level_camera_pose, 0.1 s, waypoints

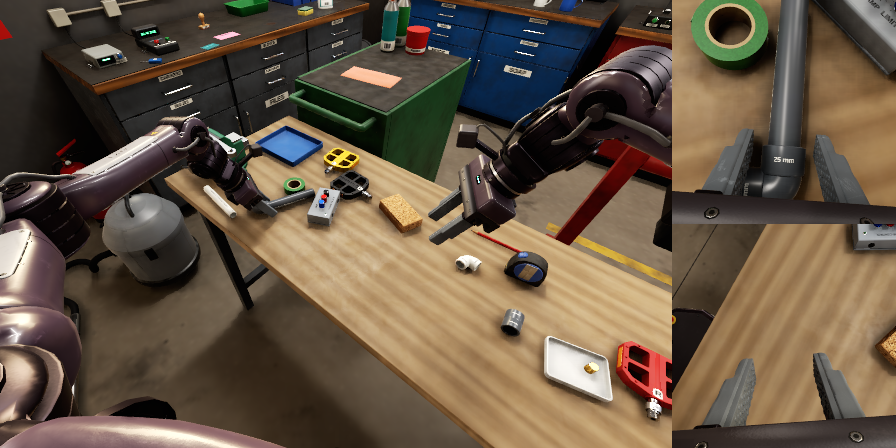R 174 382 351, -50 86 9, 18 0 98, 46. L -183 564 589, 45 87 21, 47 -3 -88, 48. Base. Head 20 47. Camera 1403, 0 73 68, 100 0 0
R544595338450586509518500598046 L454641397545587521547497412048 B500500500 E500500

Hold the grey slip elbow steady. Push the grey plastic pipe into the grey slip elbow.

R543596338450586509518500598046 E502500
